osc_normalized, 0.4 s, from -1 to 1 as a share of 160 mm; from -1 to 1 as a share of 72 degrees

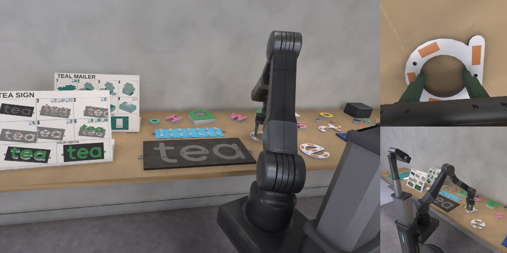R 472 -351 15, -1 0 -100, -64 -77 0, 66. Base. Camera -321 523 586, 79 -43 -44, -45 -89 6

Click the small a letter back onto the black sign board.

[-0.001, 0.007, 0.134, 0.000, 0.000, 0.000, -0.55, 0.000, 0.000, 0.000]
